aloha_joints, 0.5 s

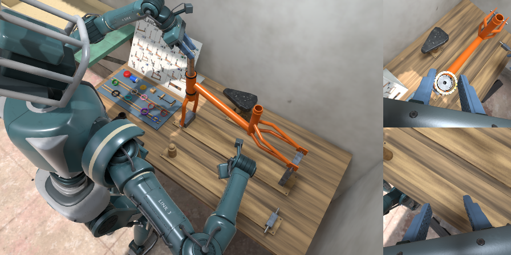R joints 88 107 -105 120 -85 57 -37, 317 -426 199, 26 26 -93, 71 -70 0, 54. L joints 89 7 -60 83 -104 85 13, 511 -100 457, 30 -50 -81, -86 -51 0, 38. Torso joints 399. Base. Camera -114 -582 1106, 45 35 -82, 61 -79 0
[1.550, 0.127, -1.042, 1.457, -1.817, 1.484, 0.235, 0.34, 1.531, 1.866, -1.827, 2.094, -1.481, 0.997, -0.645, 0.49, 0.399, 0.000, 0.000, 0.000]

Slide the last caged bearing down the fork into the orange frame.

[1.528, 0.135, -1.054, 1.469, -1.829, 1.468, 0.234, 0.29, 1.531, 1.867, -1.828, 2.094, -1.481, 0.997, -0.645, 0.49, 0.399, 0.000, 0.000, 0.000]
